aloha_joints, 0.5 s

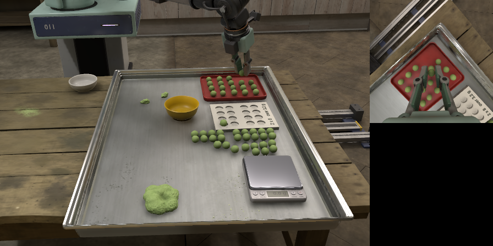R joints -50 87 98 85 21 -88 -91, 398 546 63, -28 23 -93, 64 77 0, 17. Torso joints 254. Camera 1375 340 494, -85 3 -53, 4 100 -2
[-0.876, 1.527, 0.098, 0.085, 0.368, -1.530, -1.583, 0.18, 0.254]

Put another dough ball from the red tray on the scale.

[-0.731, 1.541, 0.158, 0.144, 0.339, -1.690, -1.971, 0.16, 0.253]
